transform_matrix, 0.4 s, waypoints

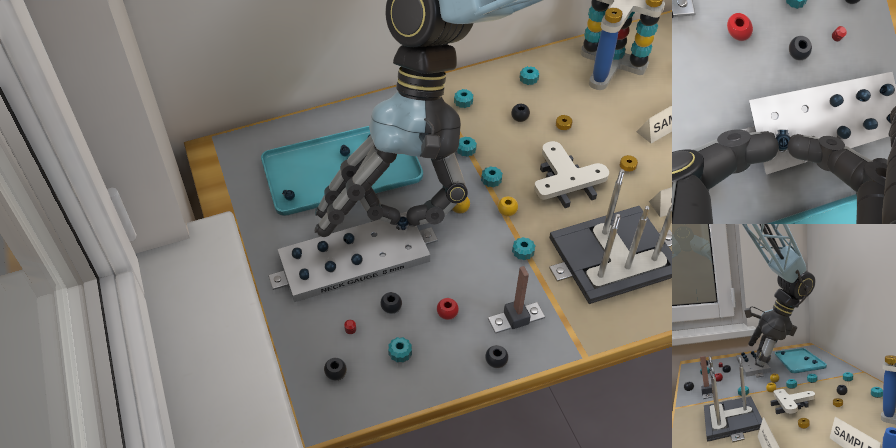R 643 304 821, -42 25 -87, 18 97 19, 8, tips 0 -17 158, 30 106 172, 0 14 160, -30 103 172. Base. Camera -47 462 1715, 62 -6 -78, -19 -98 -8
matrix: -0.890 0.176 -0.420 0.643 0.075 0.966 0.245 0.304 0.449 0.187 -0.874 0.821; gripper: 0.008; thumb: 0.000 -0.017 0.158; index: 0.030 0.106 0.172; middle: 0.000 0.014 0.160; ring: -0.030 0.103 0.172
base: 0.000 0.000 0.000

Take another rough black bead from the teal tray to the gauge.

matrix: -0.881 0.455 -0.130 0.648 0.422 0.880 0.216 0.303 0.213 0.135 -0.968 0.822; gripper: 0.000; thumb: 0.000 -0.014 0.157; index: 0.030 0.108 0.169; middle: 0.000 0.010 0.158; ring: -0.030 0.106 0.171
